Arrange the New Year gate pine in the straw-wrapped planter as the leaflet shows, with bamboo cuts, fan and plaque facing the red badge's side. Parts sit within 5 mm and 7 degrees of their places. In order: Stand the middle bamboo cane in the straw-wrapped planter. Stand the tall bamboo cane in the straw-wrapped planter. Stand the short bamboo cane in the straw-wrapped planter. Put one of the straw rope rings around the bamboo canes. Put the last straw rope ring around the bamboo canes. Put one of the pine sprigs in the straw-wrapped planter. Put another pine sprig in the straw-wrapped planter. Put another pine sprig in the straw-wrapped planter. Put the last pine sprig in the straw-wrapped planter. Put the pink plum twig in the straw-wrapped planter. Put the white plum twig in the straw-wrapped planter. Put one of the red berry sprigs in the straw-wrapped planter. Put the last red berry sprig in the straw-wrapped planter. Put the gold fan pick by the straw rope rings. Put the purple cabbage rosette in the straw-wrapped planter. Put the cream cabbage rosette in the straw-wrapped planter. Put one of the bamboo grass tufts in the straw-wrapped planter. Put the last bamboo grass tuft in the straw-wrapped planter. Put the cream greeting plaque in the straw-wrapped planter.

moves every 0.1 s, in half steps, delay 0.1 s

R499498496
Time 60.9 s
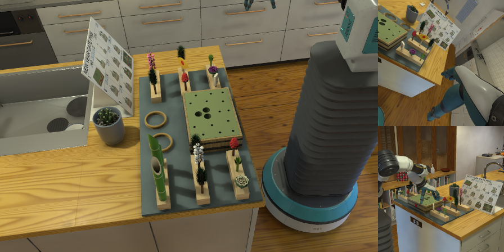C548 R566693601500600500400500500096t515488623i521606624m504606625r487607622l472604602e649613644

R499492496
R500476497e503490508
R500460497e503470508
R499450496e500456507
R499456496e496458505
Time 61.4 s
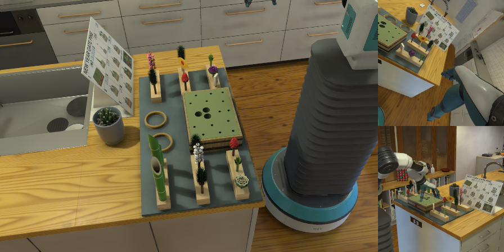C548 R566688601500600500400500500096t515488623i521606624m504606625r487607622l472604602e650610644

R498468497e496470508
hold
hold
hold
hold
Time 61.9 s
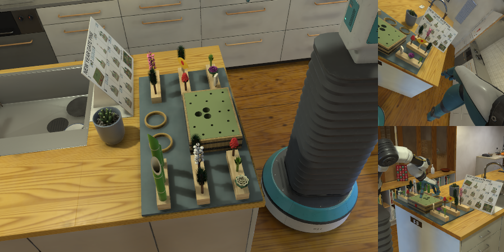C548 R566683601500600500400500500096t515488623i521606624m504606625r487607622l472604602e649602644

hold
hold
Rm500498500
Ri498500500m500481499r500489501l500498501
Ri496500500m500456485r500458494l502476507
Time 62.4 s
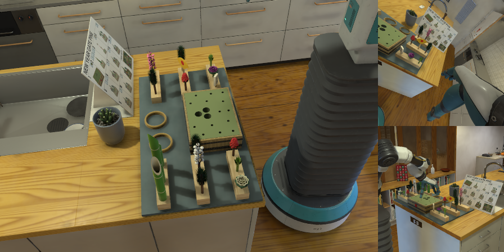C548 R566683601500600500400500500096t515488623i521606624m504605625r487607622l472604602e649602643

Ri495500500m502444462r502436467l506446496
Ri496500500m502457456r503447447l507438468
Rm502480467r502475452l504460454
Rl502486464
Rm500498493
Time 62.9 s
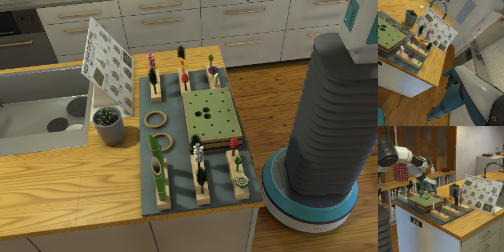C548 R566683601500600500400500500072t515488623i516605624m506544580r490540570l478538570e649602643

Rm500500495r500500498l501500497
Rl501500498 B501502502
Rl501500498 B504509507
Rr500500499 B507517513
Rl500500498 B511526520
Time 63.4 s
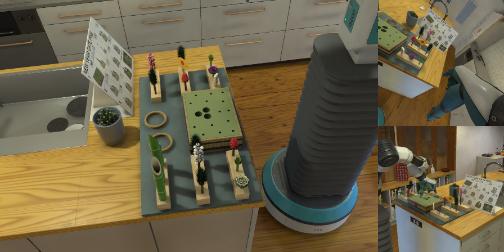C548 R565683599500600499400500498072t515488623i515605624m506543574r490540567l479538562e648602642

B514534527
B516542532
Rl500501499 B519548537
B521554542
B522558546
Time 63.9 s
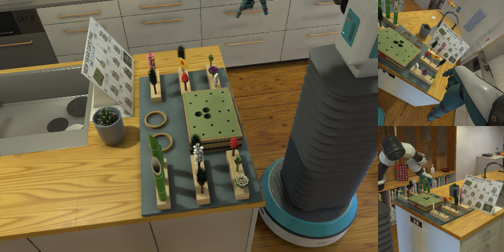C548 R550683564500600500401500487072t515488623i515605624m506543574r490540566l478539560e629601619

B523561548
B525565550
B525565550
B524564550
B523563549
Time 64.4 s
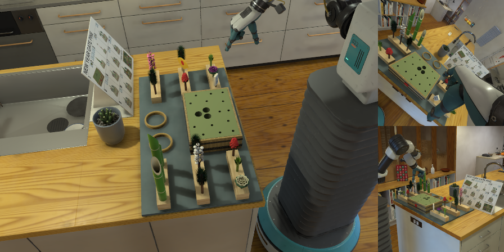C548 R536683509500600500405500469072t515488623i515605624m506543574r490540566l478539560e604601579

B523560547
B522556543
B520551540
B517545535
B514537529
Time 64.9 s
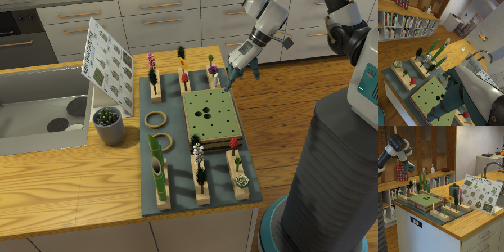C548 R532683458500600500412500453072t515488623i515605624m506543574r490540566l478539560e587603539

B512529523
B509521516
B505512510
hold
hold
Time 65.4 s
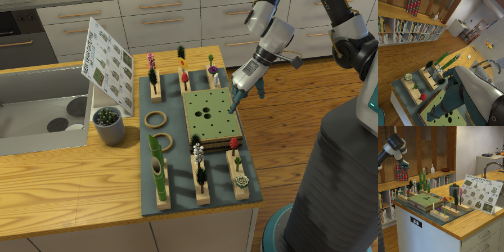C548 R533683437500600500415500447072t515488623i515605624m506543574r490540566l478539560e582603519

R492494486472516486500t500502501i500496501 B500500500
R483488463445534473500t500512501i500483501
R475486449431542464500i500484501
R473484450429542461500t500513501i500487500
R472482456429540458500i500487500
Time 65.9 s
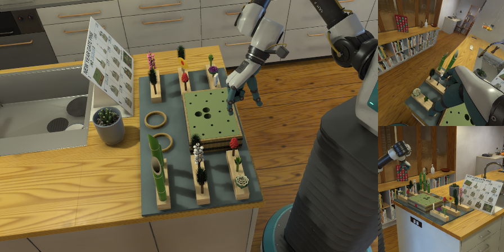C548 R530681430514592463406501467053t515498626i515589625m506543574r490540566l478539560e576615526

R472478461431540457500t500505498i500488500
R471476467431538454500t500509499i500494500
R470476470434534454500t500511500i500496500
R473478473442528458500t500502500i500499500
R476482478451522464500t500508500i500488499m500500499r500500499l501500499
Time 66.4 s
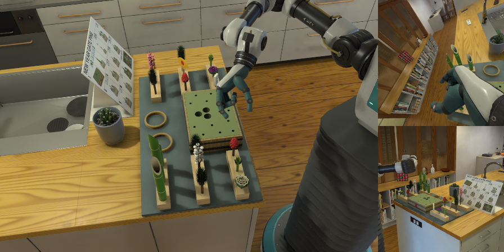C548 R523674421522546414404528491034t515511624i515578625m506543574r490540566l478539560e569646536

R479484481459518468500t500503500i500499500m500500501r500500501l501500500e490620500
R476482481453518463500t500504500m500500501e491612492
R469478481442520455500t500503500i500501500m500500501r500500501e496598488
R465476483435522449500i500502500
R462474486431522444500
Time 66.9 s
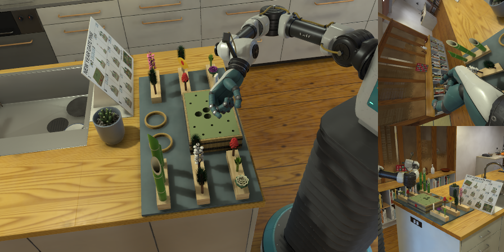C548 R516668417513497401417555488028t515516624i516575625m506543575r490540566l479539560e567671535

R462476488430518445500
R464478492430516445500
R462480496428512443500
R463480497428510443500
R463484500427508445500
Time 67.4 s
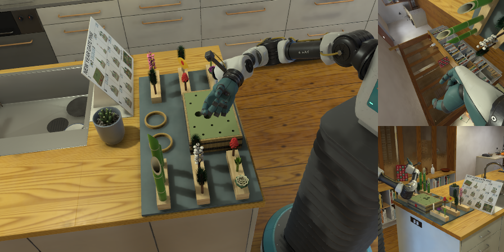C548 R504661417484441421446572456028t515517624i516576625m506543575r490540566l479539560e568699524

R465486503428506446500
R465492503426502447500
R465494503426500450500
R465496503426498450500
R466498505423498450500
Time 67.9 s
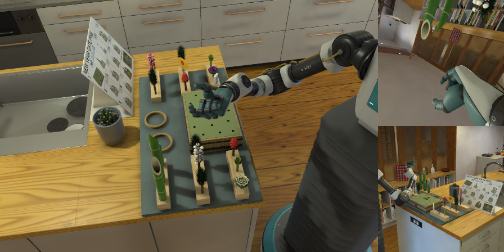C548 R493658420448420469475549416028t515517624i516576625m506543575r490540566l479539560e572720505

R468500504423496453500
R470506503422494455500e518538407
R474506499429494461500e507522432
R480506497443494470500e502508459
R484502499452496476500e502508459
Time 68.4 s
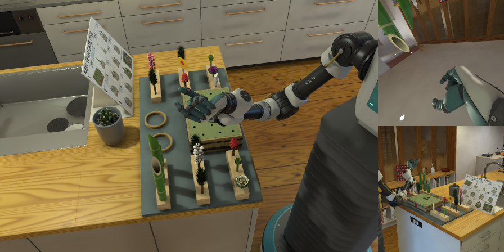C548 R484661423420441513488495401028t515517624i516576625m506543575r490540566l479539560e576731483

R486506498453496477500
R482510493443494473500
R477514489429492468500
R475520486420492465500
R477522482418492466500
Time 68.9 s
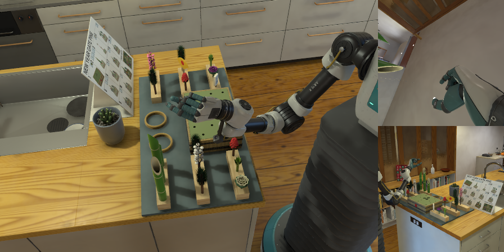C548 R478665423408474530487449415028t515517624i516576625m506543575r490540566l479539560e578733468

R476526478415494466500
R477528475415494468500
R479528468415496468500
R481530464414498471500
R483532460414502471500
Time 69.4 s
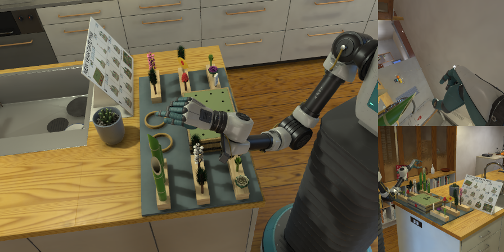C548 R471675416406523526469410469028t515517624i516576625m506543575r490540566l479539560e580730447

R484534457414506471500
R484536455413510470500
R486538453416514470500
R488540454417520472500
R491542454417526472500
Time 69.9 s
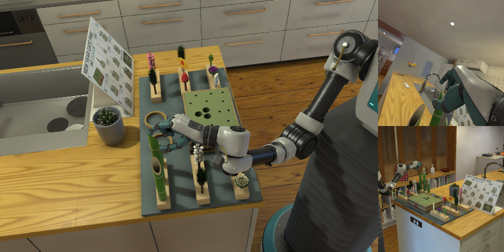C548 R466687404418557501448424538028t515517624i516576625m506543575r490540566l479539560e578722430

R493546460421534471500
R496550468426540470500
R501550482434550471500
R506548495444556472500
R510544510457558475500
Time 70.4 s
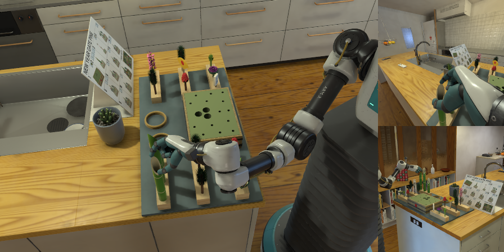C548 R465700396430570485460478589028t515517624i516576625m506543575r490540566l479539560e572708420

R511536522469556478500
R509520518482536486500
R507504510492516493500
hold
hold
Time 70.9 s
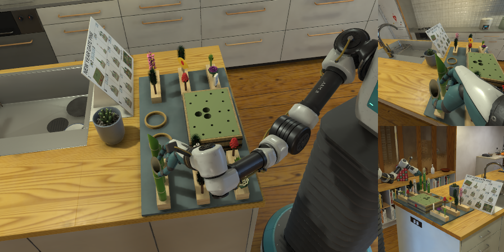C548 R466708400436576492489500599028t515517624i516576625m506543575r490540566l479539560e565697417

hold
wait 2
R503494498
hold
hold
R504496499
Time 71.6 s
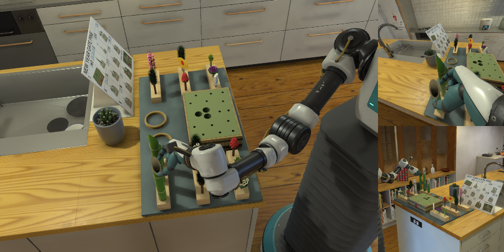C548 R466707399436576492488500599028t515517624i516576625m506543575r490540566l479539560e565697417

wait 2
R499508498
R493520498
R490528497
R490526497
R493522498
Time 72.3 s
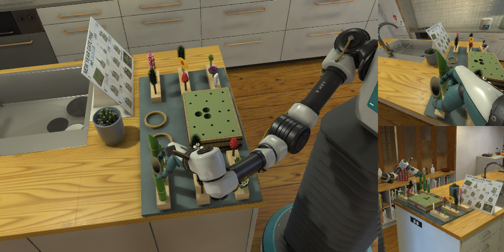C548 R465711399436576493488500599028t515517624i516576625m506543575r490540566l479539560e564697417

R494518499
hold
R502500499
hold
Rt500512500i500489500
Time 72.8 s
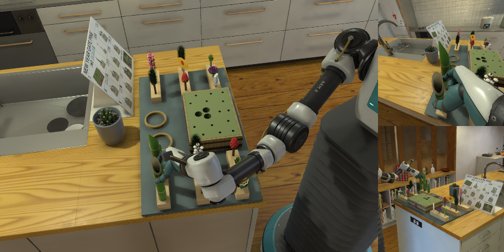C548 R463715399436576493488500599028t515517624i516576625m506543575r490540566l479539560e563696418

hold
Rt500511500i500489500
Rt500501500i500498500
Rt501508498i501492498m500500498r500500498l500500498
Rt501516495i502484495m500500497r500500497l500500497
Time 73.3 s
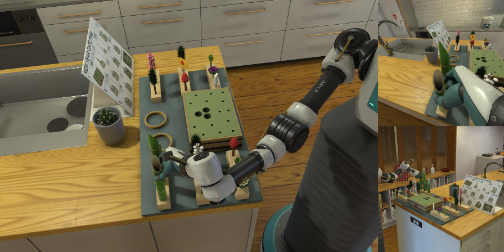C548 R463715399436576492488500599014t515527625i516567626m506543574r490540566l479539560e563696418

Rt502522493i503479493m500500497
Rt502520493m500500497r500500497l501500497
Rt501518495i502481494m500500497r500500497
Rt501510498i501488497m500500497l501501498
Rt501507499i501491498m500500497r500500497l500500498
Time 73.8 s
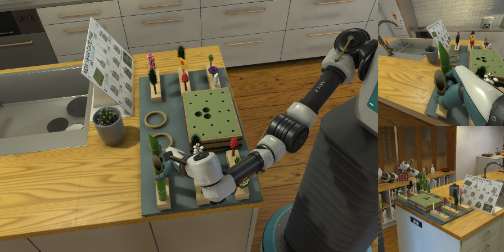C548 R463715399436576492488500599009t515530624i516564625m506543570r490540562l479539556e563696418

Rt501508498i501492498m500500497l500500498
Rm500500497r500501497l500500498
R503492500m500500497r500501497l500501498
R503474500
R503450500m500501498r500501498l500501498
R504436499
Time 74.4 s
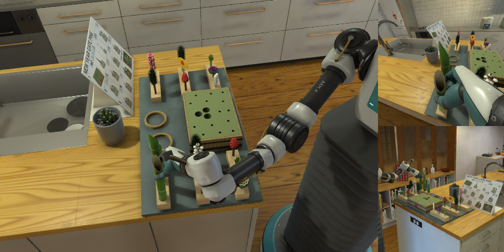C548 R463714399436577492488500599010t515529624i515564625m506544565r490541558l479540552e563696418

R504434499
R506438498500498500500m500501499r499502499l500501499
R512440499500494500500
R521428502500484500500
R529410506500474500500
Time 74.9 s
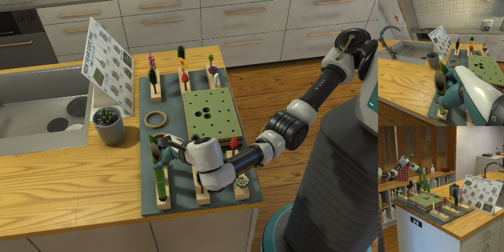C548 R464699399436577491487500599011t515529624i515564625m506545563r490542556l478542551e562691416

R533400515500468500500
R533400525501466502500
R530402537501466502500
R530408547500466500500
R530414550500468500500t501510497i501490497
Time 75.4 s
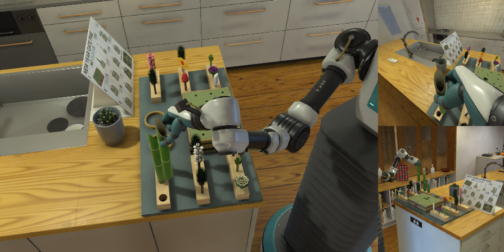C548 R471676403441576475461500592011t515529624i515564625m506545563r490543556l478542550e563694417

R528426544503470500500
R519452529503480500500t500509498i501492498
R510478510
Rt501509498
hold
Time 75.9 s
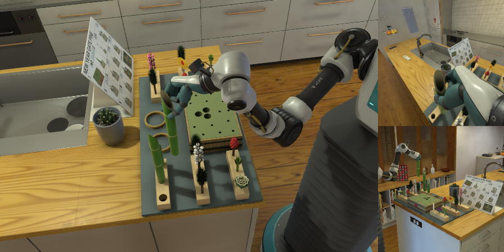C548 R476662412447577463443500582011t515529624i515564625m506545563r490543556l478542550e559692421

hold
B499499500
B495494500
B491488500
B486482500
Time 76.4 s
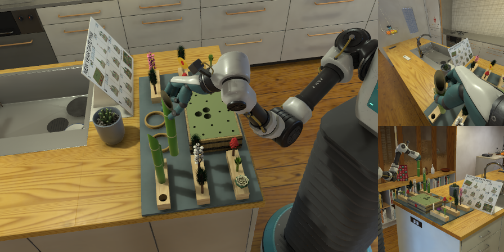C548 R476662412447577464443499582011t515529624i515565625m506545563r490543556l478542550e559692422

B481477500
B477472501
B475469501
B473466501
B472465500
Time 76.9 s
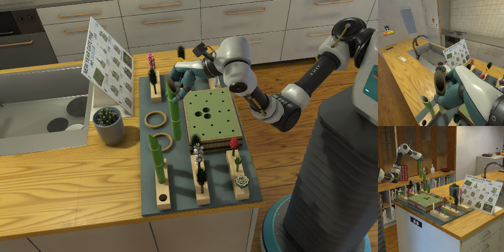C548 R478662429447577464443500582011t515529624i515565625m506545563r490543556l478542550e561692438

B470463500
R504496499 B471464501
B473467501
B476471500
R504498492500500500500 B479474500
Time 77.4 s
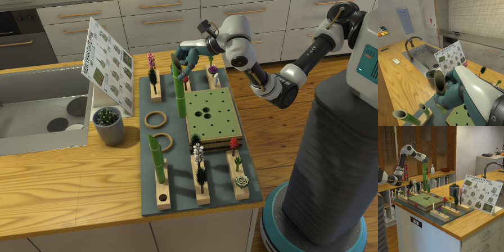C548 R481662454447577463443500582011t515529624i515565625m506545563r490543556l478542550e564692462

R503496490 B483478500
B488484500
B492491500
hold
hold
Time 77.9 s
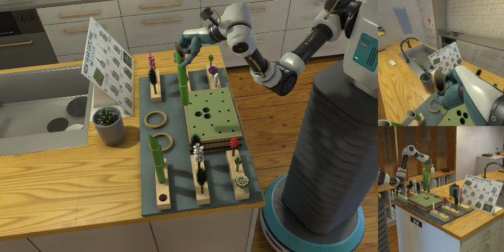C548 R483662467447577463443500582011t515529624i515565625m506545563r490543556l478542550e566692475

hold
hold
hold
hold
hold
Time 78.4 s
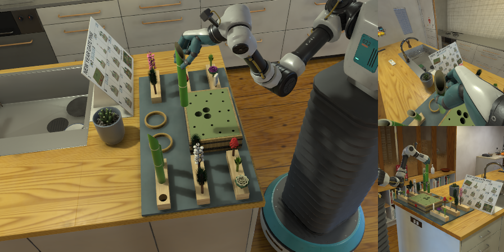C548 R483662466447577463443500582011t515529624i515565625m506545563r490543556l478542550e565692476

hold
hold
hold
hold
R517520530500486500500
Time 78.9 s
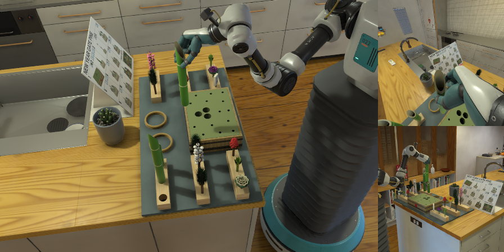C548 R483662466447577463443500582011t515529624i515565625m506545563r490543556l478542550e566692475

R531544559500470500500
R545562574500462500500
R548562569500460500500t500511497i502489497
R553564555500460500500t500513496i502487496
R552562541500460500500t501516496i503484495
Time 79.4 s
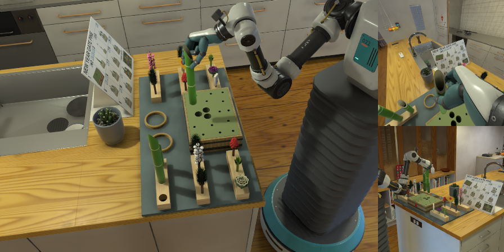C548 R490673478457576452426500567011t515529624i515564625m506545563r490543556l478542550e566708490

R546554526500460500500t502517495i503482494
R535546514502460499500t503519494i503480493
R525538507500460500500t503520493i503479492
R518532501500462500500t503522493i503478492
R512526499499470498500
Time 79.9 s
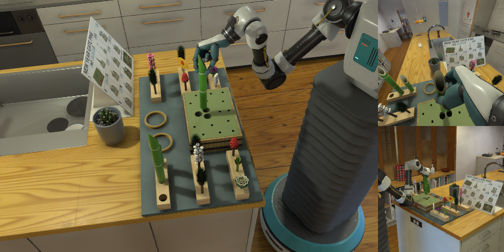C548 R500687484475577441407499538010t514530624i516564625m506545563r490543556l478542550e569722521

R506522498499480498500
hold
R502502496t503518494i501482493
Rt503511497i500488496
Rt503509498i500490497
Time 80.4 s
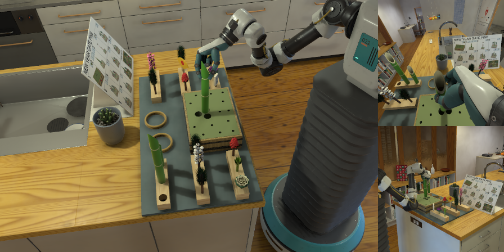C548 R502693485485577438403500523010t514530624i516564625m506545563r490543556l478542550e571722538

hold
R504502495500498500500
R508514487497496500500
R509516486497496500500
R507508490
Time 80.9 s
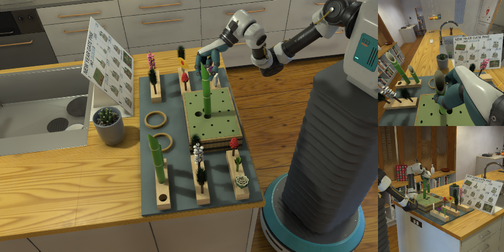C548 R502694484486576437402500522011t516529624i515564625m506545563r490543556l478542550e572723538

hold
hold
hold
R500498500
R497500500t500511497
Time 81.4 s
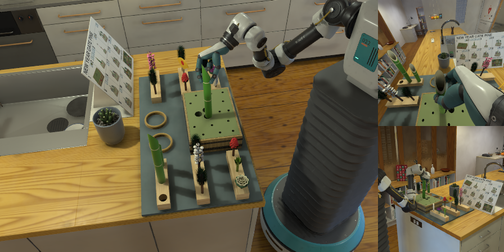C548 R503695482487576436402500521011t516529624i515564625m506545563r490543556l478542550e573724538

R496500501
R496500501
R497502500
R499504498
R502504499
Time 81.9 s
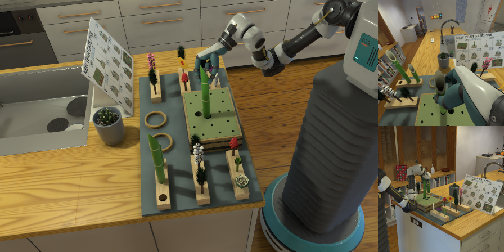C548 R502696483487576436402501521011t515529624i515564625m506545563r490543556l478542550e573723539

R503506498
R503506498t501512497i502488497
Rt500515496i502486496
Rt500517495i502484495
Rt500519494i503482494
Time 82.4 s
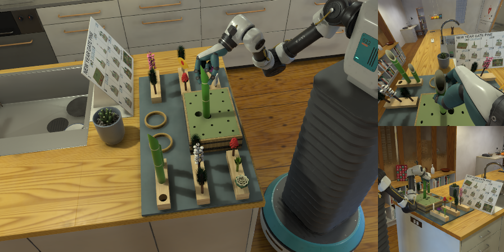C548 R502697483486576436402500521010t516529624i515563625m506545563r490543556l478542550e573724540

Rt501521493i504480493
R500498497t501522492i504479492
R500488497
R502484496t500521493
Rt501514496i501485495
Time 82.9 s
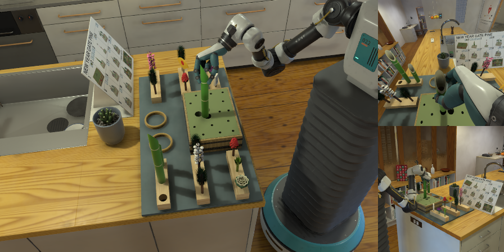C548 R501696483487576436402501521009t515531624i517564625m506545563r490543556l478542550e573724540

Rt501508498i500491497
hold
Rt502509498
R503496498500502500500
R505496496500514500500
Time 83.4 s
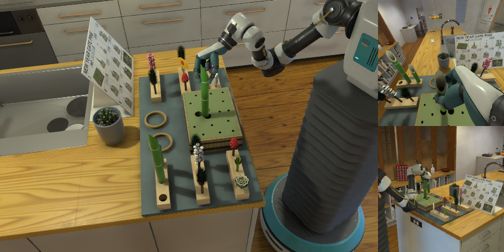C548 R501696483487576436402501521010t514529624i516564625m506545563r490543556l478542550e572723539

R510496493502526499500
R513496488503534498500t502511497i501490497
R514498485503534498500t502514496i501487496
R510498490503522498500t502516496i502485496
Rt502518495i503483495
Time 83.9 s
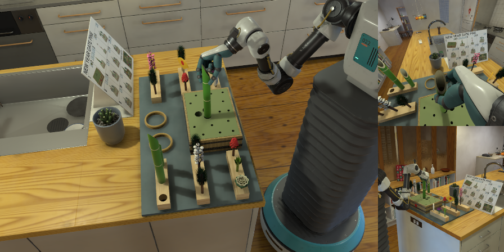C548 R503696481474577441409502542010t515529624i515564625m506545563r490543556l478542550e576727516

Rt502515496i502485496
Rt501509497i501490497
Rt501509498
R503496498
R502496499
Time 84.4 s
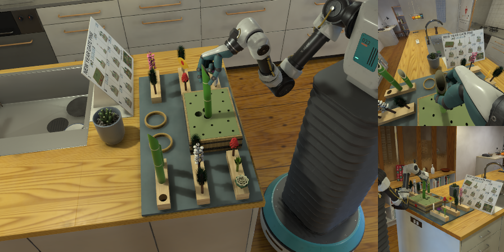C548 R503696482473577442410502544010t515529624i515564625m506545563r490543556l478542550e577727513

R500498503
R498500507
R499502506
R501504502
R502504499
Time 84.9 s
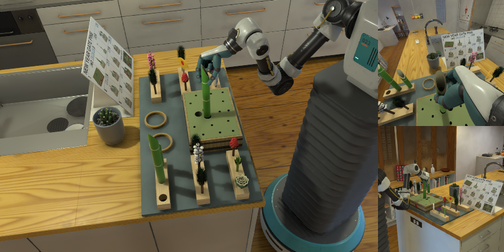C548 R502697483473577442410502544010t515529624i515564625m506545563r490543556l478542550e577727515

R503504498
R503504498
hold
hold
hold
